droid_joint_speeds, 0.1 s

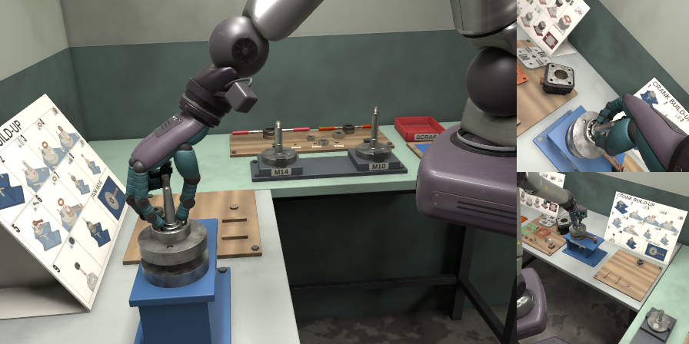R joints -52 28 -2 102 6 13 -5, 394 431 192, -1 0 -100, 64 77 0, 18, tips 14 31 124, 23 63 125, 7 64 125, -10 40 66, -22 39 60. Torso joints 710. Base. Camera -17 837 491, 50 -77 -40, -84 -53 -4

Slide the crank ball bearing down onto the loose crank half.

[0.01, 0.00, 0.01, 0.00, 0.00, 0.00, 0.00, 0.65, 0.007, -0.021, 0.003, 0.005, 0.012, 0.003, -0.008, 0.016, 0.001, 0.000, 0.000, 0.000, 0.000, 0.000, 0.000, -0.001, 0.000, 0.000, 0.00]
